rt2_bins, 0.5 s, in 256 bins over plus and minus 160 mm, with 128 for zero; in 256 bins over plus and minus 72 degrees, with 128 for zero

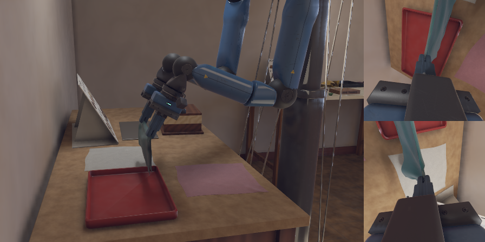R 520 -27 166, 47 -3 -88, 88 -5 48, 2. L 532 152 166, 47 -3 -88, -88 6 -48, 2. Base. Camera 745 1163 460, -29 -93 -24, -96 29 1

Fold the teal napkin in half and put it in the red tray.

0 168 163 128 127 117 128 255 168 164 127 128 117 128 244 128 128 128
